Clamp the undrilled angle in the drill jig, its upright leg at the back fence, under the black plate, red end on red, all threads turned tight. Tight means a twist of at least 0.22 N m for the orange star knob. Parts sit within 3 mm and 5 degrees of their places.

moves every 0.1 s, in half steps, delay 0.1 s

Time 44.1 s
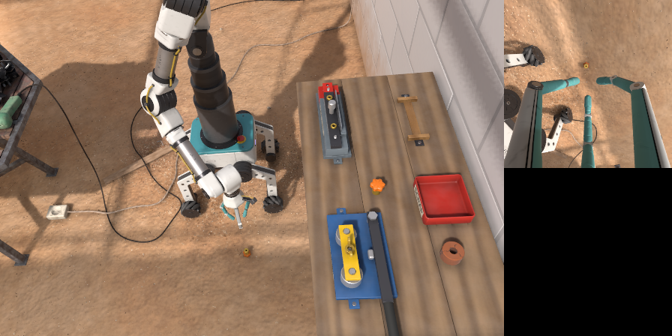C553 R445880471500600500427500432040t500474700i523513699m477513699e391750516

R495540502e484518441
R496550502e490524441
R496560502e499530441
R496560500e505532447
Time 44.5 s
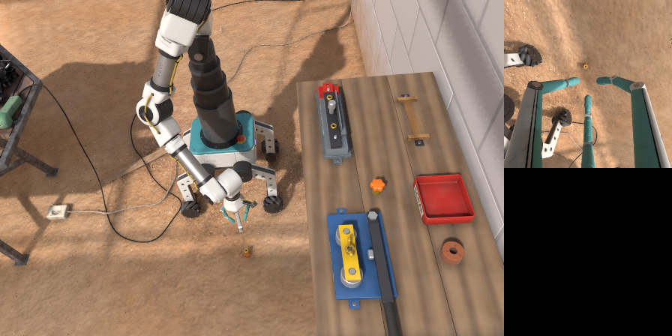C553 R444888471500600500427499432040t500474700i523513699m477513699e389754506

R496556500e506534455
R498550501501500502500e508534464
R496550502e509536467
R498548501e508536470
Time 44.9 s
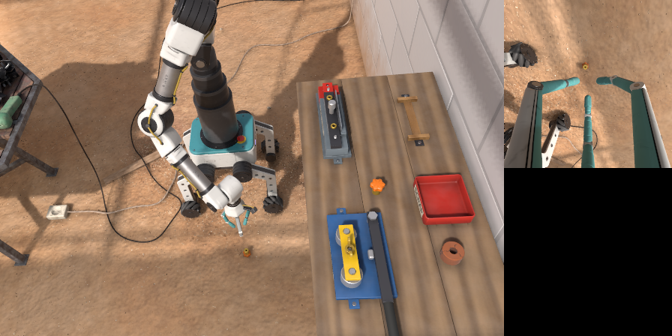C553 R443897471499600500427499432040t500474700i523513699m477513699e389758501

R498550501e509536472
R498548501e510536473
R499548503e511536475
R498550501e513536474
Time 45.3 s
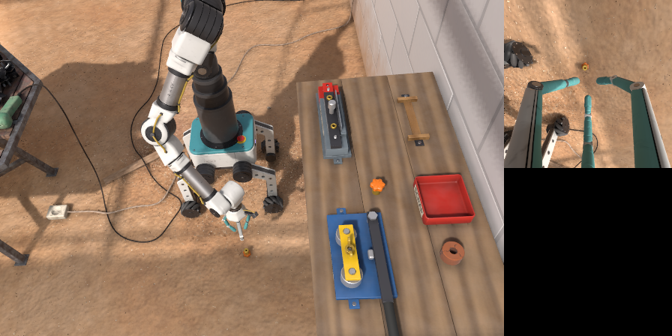C553 R443906471499600500427499432040t500474700i523513699m477513699e391765496

R498550501e513538476
R498554501e515538475
R498550501e515538475
R498552501e518538476
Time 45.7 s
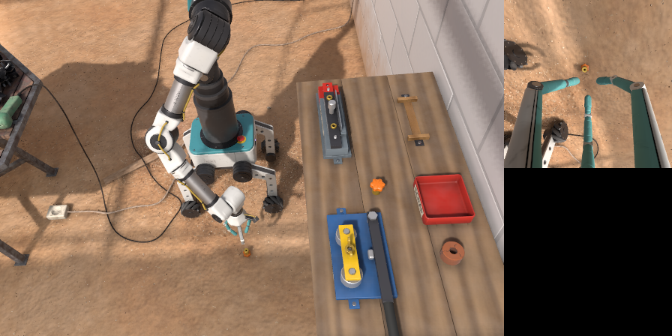C553 R443914471499600500427499432040t500474700i523513699m477513699e392770493

R498548501e516536477
R500552500e520538477
R501552502e522538477
R503550501e522538477
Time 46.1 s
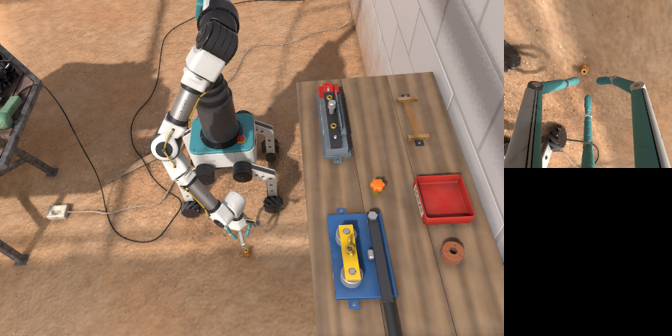C553 R443923471498600500427499432040t500474700i523513699m477513699e395776489

R500550500e522538477
R501550502e524538476
R503550501e526538475
R504550500e530538473
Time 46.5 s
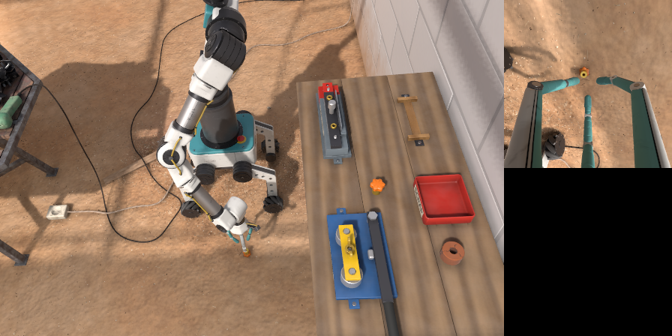C553 R443933471498600500427499432040t500474700i523513699m477513699e399783485

R504548500e529536471
R506540499499500498500e525530469
R507530501e522522470
R510516502e521512473
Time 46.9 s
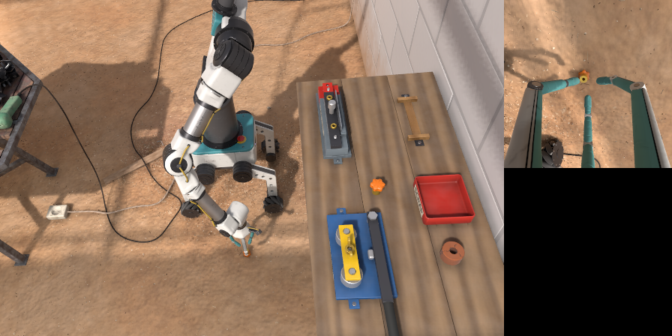C553 R444941471499600500427499432040t500474700i523513699m477513699e403788480

R507506501501500497500e517504479
Re510500489
hold
hold
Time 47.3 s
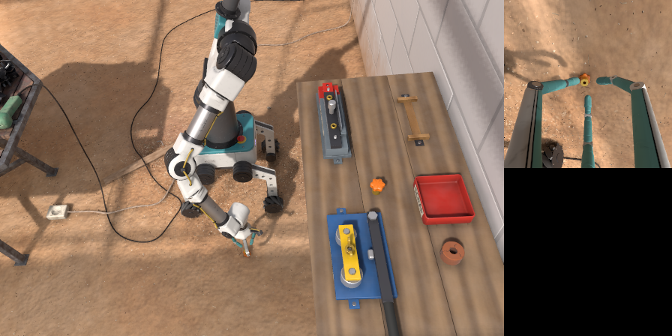C553 R445941471500600500427500432040t500474700i523513699m477513699e405788478

R496502502
R496510506
R493524510
R491544515
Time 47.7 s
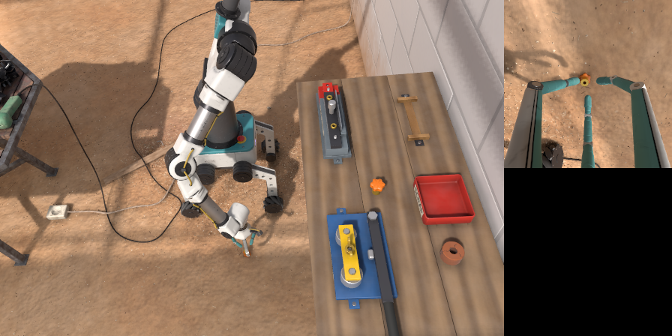C553 R445943472500600500427500432040t500474700i523513699m477513699e406790479

R490560518
R492566517
R493560510t500503500i498499500m503499500
R495546504t500509500i493496500m507496500
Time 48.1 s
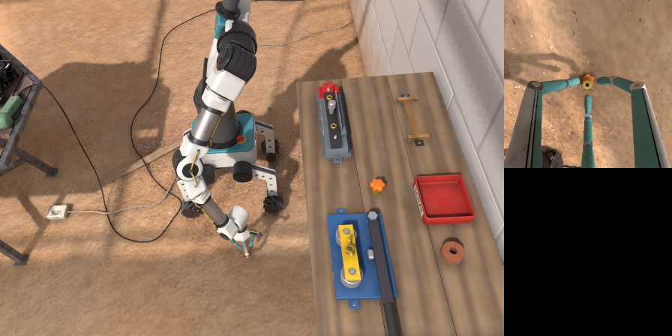C553 R443952474500600500427500432040t500474700i523513699m477513699e410795481

R499532503t500512500i490494500m510494500
R500518500t500507500i494496500m505497500
R498506501498500501500t500506498i493496498m507496498
R500500500t500511495i486492494m515491494
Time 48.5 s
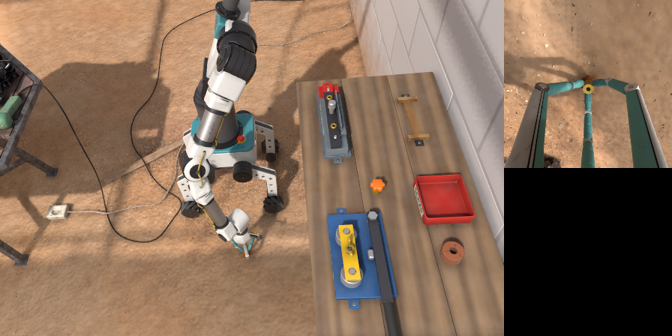C553 R443958474500600500427500432021t500484700i515508700m485508700e415800484

Rt500518493i478488490m523487490
Ri477487490m524487490
hold
hold
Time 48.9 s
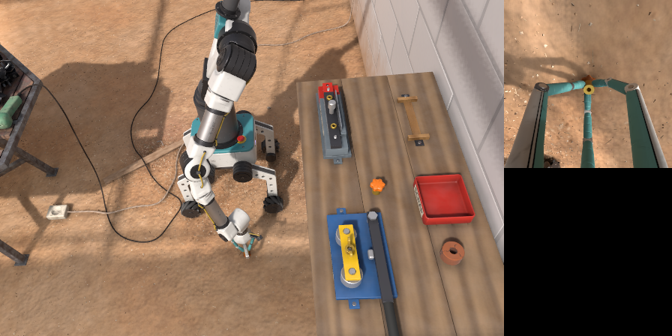C553 R443958474500600500427500432016t500487698i513508699m487507699e415801484

R501496502
R503490501499500498500m523489490e506492493
R507478501e507482486
R509466500e508468479
R507454501e505458478
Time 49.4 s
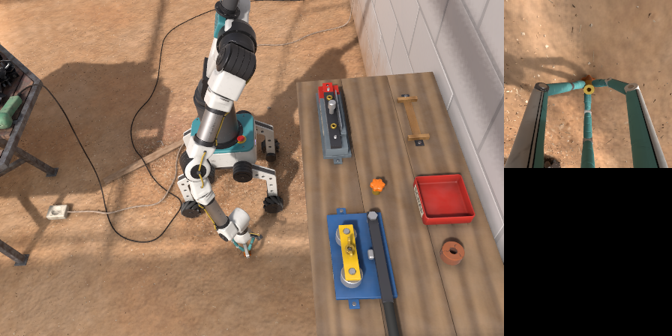C553 R444956474501600499427500432016t500487698i513508699m487507699e415798482

R505442502502500499500e500448476
R504432500e494438472
R503432501e493440475
R501436502500500500500i477488490m524490490e493444481
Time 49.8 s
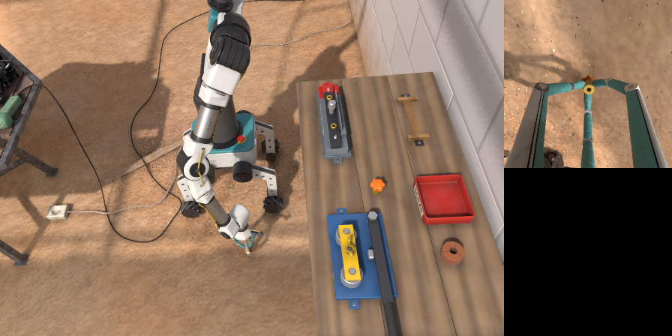C553 R445949474501600500427501432016t500487698i513508699m487507699e415791479

R501440502e496448486
R501442502e497448488
R498444501e498450490
R499444503e496450491
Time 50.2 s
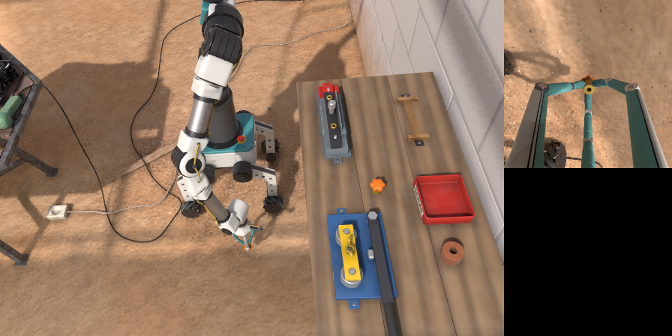C553 R446938474502600500427501432016t500487698i514508699m487507699e413780476

R499444503e496450491
R501444502e497452493
R498446501t500514496i476488490m524489490e499452494
R498444501e498450492
